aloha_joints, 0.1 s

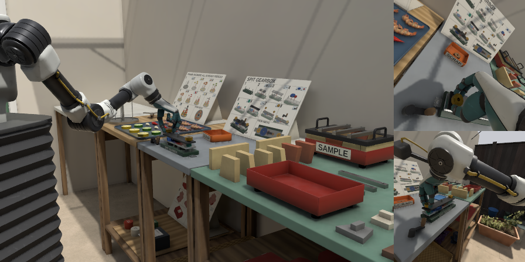R joints 40 -1 69 -29 -84 49, 614 -298 74, 0 1 -100, 63 -78 -1, 21, tips 15 29 124, 24 64 126, 7 65 125, -10 43 56, -22 42 51. Torso joints 377. Base. Camera -783 -1009 386, 90 38 -20, 38 -92 -1
[0.696, -0.022, 1.206, -0.508, -1.458, 0.852, 0.22, 0.015, 0.029, 0.124, 0.024, 0.064, 0.126, 0.007, 0.065, 0.125, -0.010, 0.043, 0.056, -0.022, 0.042, 0.051, 0.377, 0.000, 0.000, 0.000]

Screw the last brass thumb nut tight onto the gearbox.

[0.819, -0.062, 0.954, -0.677, -1.590, 1.301, 0.07, 0.016, 0.033, 0.123, 0.023, 0.062, 0.125, 0.007, 0.063, 0.124, -0.010, 0.043, 0.056, -0.021, 0.041, 0.052, 0.377, 0.000, 0.000, 0.000]
